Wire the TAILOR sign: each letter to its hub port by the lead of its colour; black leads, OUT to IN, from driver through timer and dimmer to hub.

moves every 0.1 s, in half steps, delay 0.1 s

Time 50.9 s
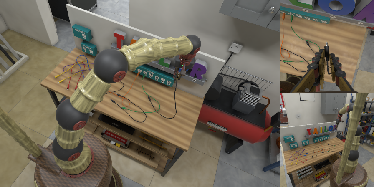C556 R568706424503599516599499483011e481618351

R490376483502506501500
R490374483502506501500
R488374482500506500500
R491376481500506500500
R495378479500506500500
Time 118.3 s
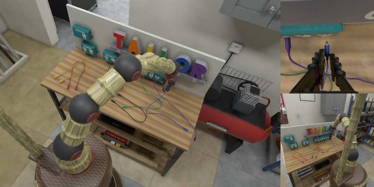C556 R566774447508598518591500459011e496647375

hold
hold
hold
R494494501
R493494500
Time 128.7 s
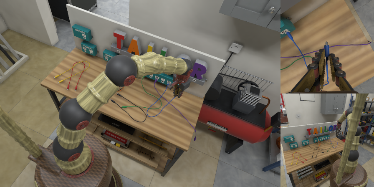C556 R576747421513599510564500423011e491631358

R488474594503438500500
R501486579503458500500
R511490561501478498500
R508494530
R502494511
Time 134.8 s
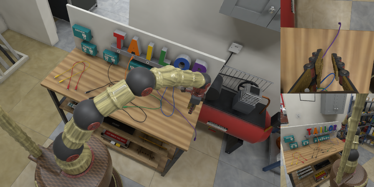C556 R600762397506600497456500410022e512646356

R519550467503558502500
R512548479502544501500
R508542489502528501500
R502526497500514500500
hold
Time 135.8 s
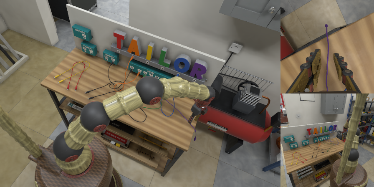C556 R604775391502600497424500435032e518654355

R496534492503508502500
R496544492506512502500
R496544495504510501500
R497538498
R497524500500502500500
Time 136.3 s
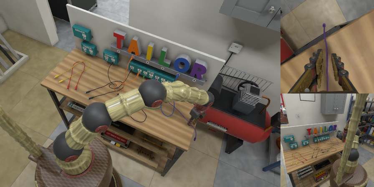C556 R604784389500600500420500440020e521658355

hold
hold
hold
R496500499500500500480
hold
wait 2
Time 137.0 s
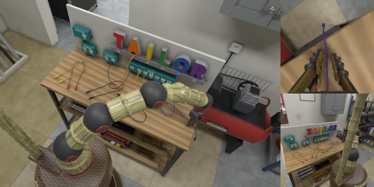C556 R604787389500600500419500441020e522660355

hold
hold
hold
hold
hold
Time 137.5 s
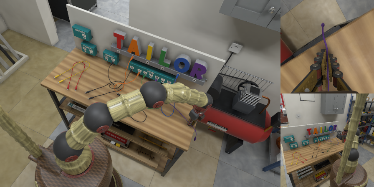C556 R604788390500600500419500441003e522660355

hold
hold
R498494499
R497494498
hold
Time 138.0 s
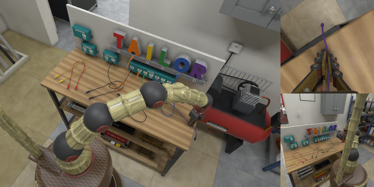C556 R604788390500600500419500441002e522660355

hold
hold
hold
R490472498500494500500
R480446498500488500500
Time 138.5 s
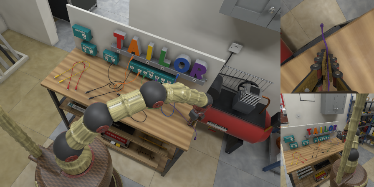C556 R604788389500600500419500441002e522660355

R464422499501478498500
R450420499500472500500
R432434499500466500500
R416460497499466502500
R403490498499464502500
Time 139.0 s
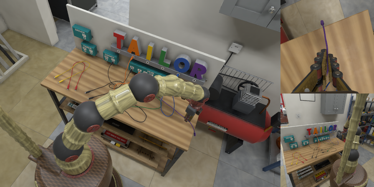C556 R590771389501600501437501422002e509643352

R403508498499464502500
R405524496499464502500
R409534497499466502500
R415544499500466503500
R422550499500468503500
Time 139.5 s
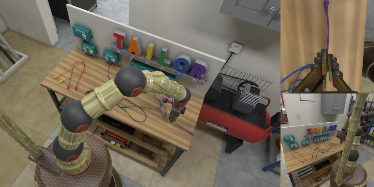C556 R567778389501600500464500407002e498637352

R435548498500476500500
R451538497500484500524
R472520498
R488508499
hold
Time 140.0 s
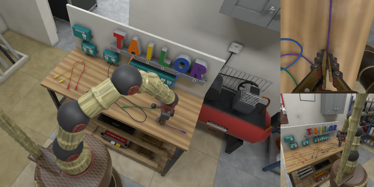C556 R557786389500600500476500403002e496638354

R498496499
R498480499
R497464498
R496444499
R497438498
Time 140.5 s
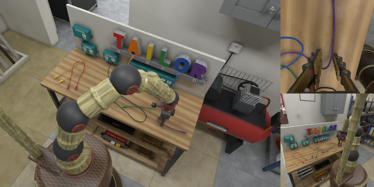C556 R557783389500600500476500403026e495637353

R500454500
R498482499500498500500
hold
R497498500500500500500
hold
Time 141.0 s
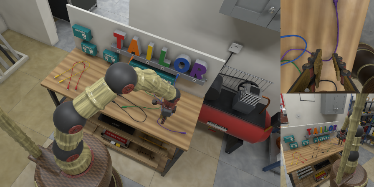C556 R557776389500600500477500403026e492633351

hold
hold
R507480493
R522464486500500500520
R550460474500498497500
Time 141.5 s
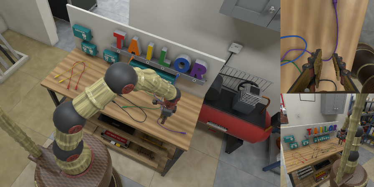C556 R558774388500600500476500403026e491632351

R573472463497496493500
R590486456497494490500
R594496454496492488500
R585510455498490486500
R571524462498492486500
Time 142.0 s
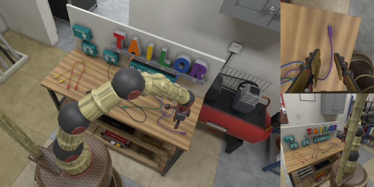C556 R578770378506600499481500402038e498634347

R544536475498494489500
R522538489499496492500
R505524496
R498508499
hold
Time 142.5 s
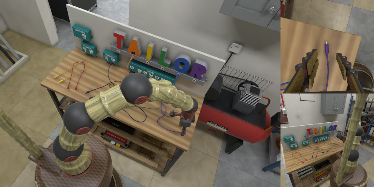C556 R587778374512599498485500401046e504639346

hold
R498514499500500500476
R500530500
R498542499498500499500
R498534499
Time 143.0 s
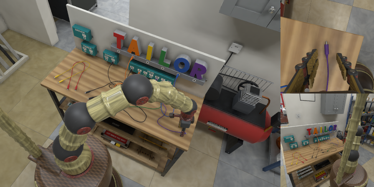C556 R587782374512599498485500401046e506641347

R496524499
R497508500
R497504498500500500470
R498502496
hold
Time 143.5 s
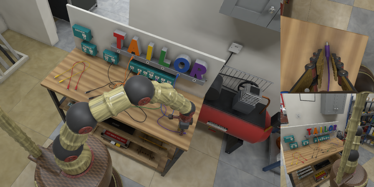C556 R587787375513599498485500401015e508644348

hold
hold
hold
hold
hold
R497474498
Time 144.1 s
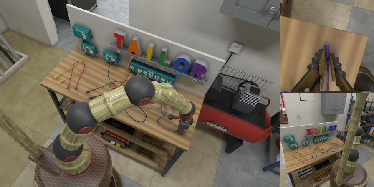C556 R587787374513599498485500401011e508644348

R498444499
R500408507501490498500
R499392519500478500500
R504390539498458499500
R512400562498442499500
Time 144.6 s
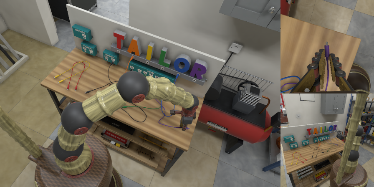C556 R587769376514599499495500400011e502637346

R515422586501432498500
R519438599501432498500
R518448606501432498500
R519450609502432497500
R519452609502430497500
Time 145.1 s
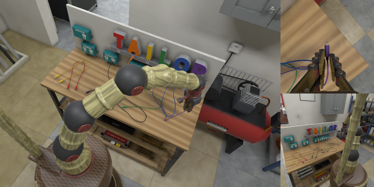C556 R592752400513599507551500414011e500634351

R517454608504432498500
R520458604504434498500
R520464597504440498500
R520474580501460498500
R516482560503480500500
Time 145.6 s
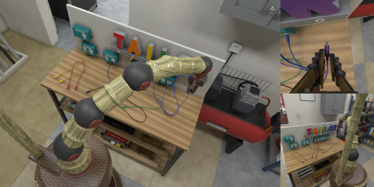C556 R598743426508599515589500454011e506642361

R509490533
hold
hold
hold
hold
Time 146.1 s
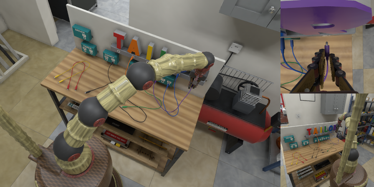C556 R600741432507598517591500459011e509646365

hold
R497498500
R497498500
hold
hold
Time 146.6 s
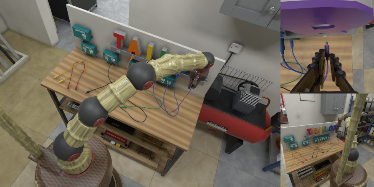C556 R600742433507598517591500459011e509646366

hold
R503492507498496499500
R505490513496494499500
R507492517
R504496515
R502494511
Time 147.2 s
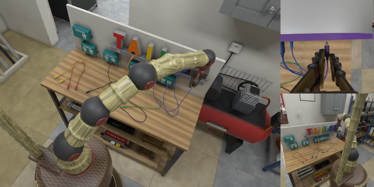C556 R602742436507599514592500461011e511650368

R500490507503500500500
R500490507504500498500
R501490508
R504490512
R506490516
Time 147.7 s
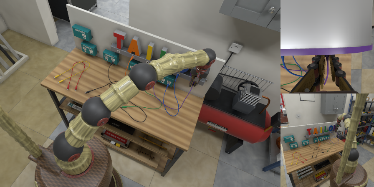C556 R602741437506599515592500461011e512651369

R505490518
R506490516
R502490514505500496500
R503490517
R505490518508500496500
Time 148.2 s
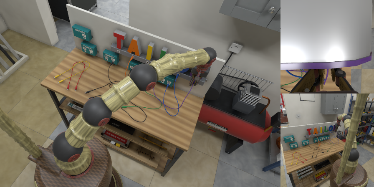C556 R603741438506599514592500461011e513653371

R506492519
hold
hold
hold
hold
R500492507509502494500
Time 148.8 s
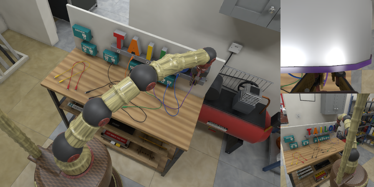C556 R603741439506599515592500462011e513654371

R497492500512502494511
R497492498
hold
R496490499504500498500
hold
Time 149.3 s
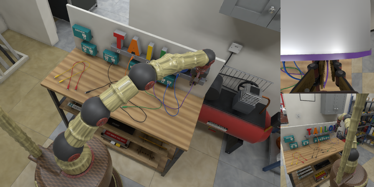C556 R603741439508598519592500461011e511650369

hold
R495492494
R482478485
R461466472500498500524
R428464467500492500500
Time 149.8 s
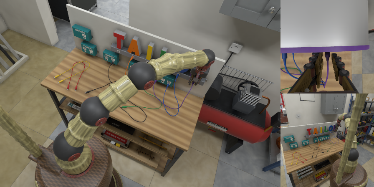C556 R602740438509598520592500461022e509647367

R398478467500486500500
R384494474499476502500
R379508481497468500500
R381516492497464500500
R380518504499460502500
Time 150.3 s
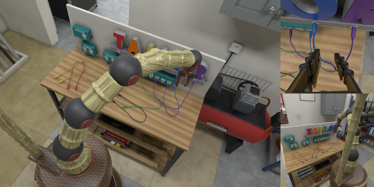C556 R578736431506598521597499475040e493631359

R380516514499458502500
R380516521498458503500
R381516526497458500500
R383518528499458502500
R380516528499458502500
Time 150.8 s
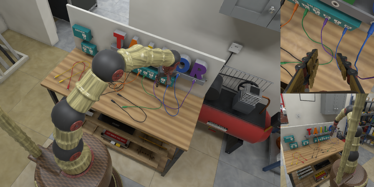C556 R549741435499598521599499511046e479625357

R381516526499458502500
R383516528499458502500
R383518528499458502500
R383516528499458502500
R383516528500458500500
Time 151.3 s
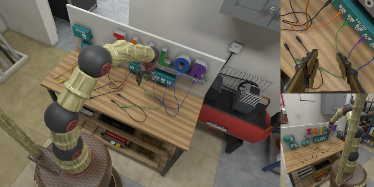C556 R519746442492598518589499546046e469623359

R384516526500458500500
R384518526500458500500
R384518526499458502500
R384516526500458503500
R384516526500458503500
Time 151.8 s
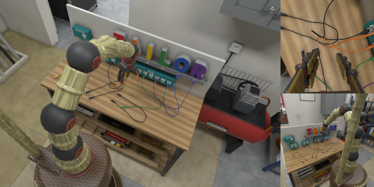C556 R489751449487598513566499575046e459623363

R384516526502458501500
R384516526500458500500
R387516525500458500500
R387518525499458502500
R387518525500458503500
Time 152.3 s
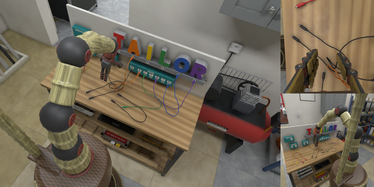C556 R460756456484599506534499594046e450625370

R384516526502458501500
R386516527502458501500
R385516524502458501500
R387518525502458501500
R387516525502458501500
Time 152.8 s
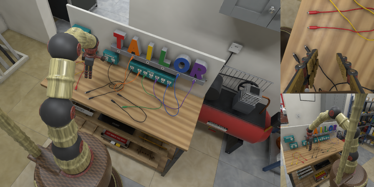C556 R431762463483599500498500600046e439629379

R386516527502458501500
R386516527502458501500
R386516527502458501500
R387516525500458500500
R387518525502460501500
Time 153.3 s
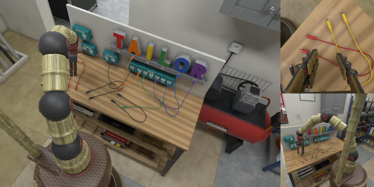C556 R401767470485599494461500592046e426637389

R392522524502462501500
R402528521502464501500
R430536517502472501500
R457538509502484501500
R486524502500494503500
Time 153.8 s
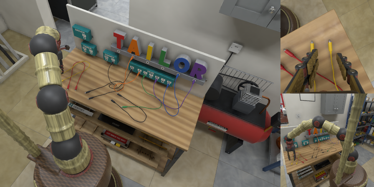C556 R375775477489599489433501574046e410651400

R498506499
hold
R501496496502500501500
hold
hold
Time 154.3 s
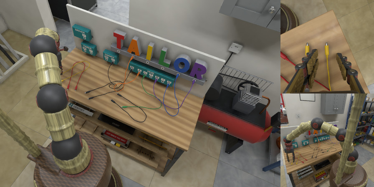C556 R374778477488599489431499573046e410651400

R503514500502500497476
R506532499503500495500
R504542498
R501534498
R501522498503500500500
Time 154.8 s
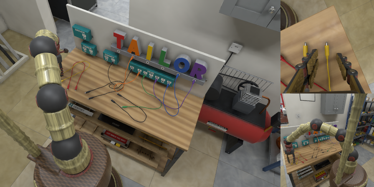C556 R374784477490599490431500573046e409654401

R502510497
R500504497
hold
R498502499500500500478
hold
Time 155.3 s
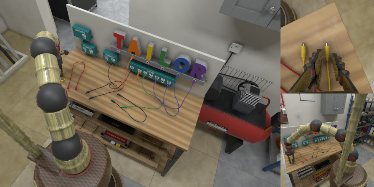C556 R374787477491599491431500573022e408656402

hold
hold
hold
hold
hold
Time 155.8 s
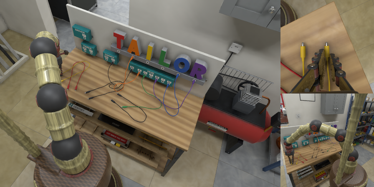C556 R374787477491599491431500573011e408656402

hold
R502470497502502501500
R502440497502506501500
R506400499500514500500
R510382497499520502500
R511372498499526502500
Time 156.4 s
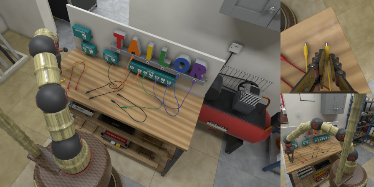C556 R374777477490599492435500576011e410650399

R514374498497530500500
R517374500497534500500
R519376501499534502500
R522376501500534500500
R523376499500534500500
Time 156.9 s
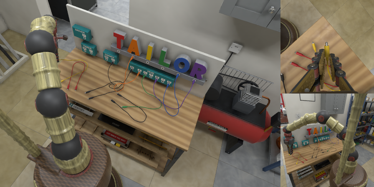C556 R378746478487599495457499590011e416636388

R524376500497534500500
R524376500497532500500
R525376503499532502500
R523376502500532500500
R526376498500534500500
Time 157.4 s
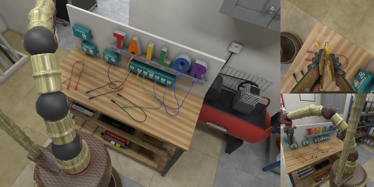C556 R384713479485599499488500599011e422624378

R526376498500534500500
R524378500499534502500
R524378500499534502500
R524378500500532500500
R528378498500532500500
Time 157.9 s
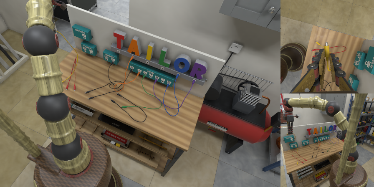C556 R390682480485599503518500598011e425620375

R537382492500532500500
R549388486502534501500
R566400476502534501500
R583414465500534500500
R597438456500534500500
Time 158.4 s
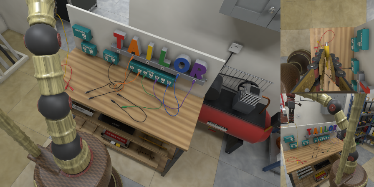C556 R400657478486599507543499590011e428617372

R603458450500532500500
R607476446500532500500
R610486445500534500500
R611494443500534500500
R611494443500534500500
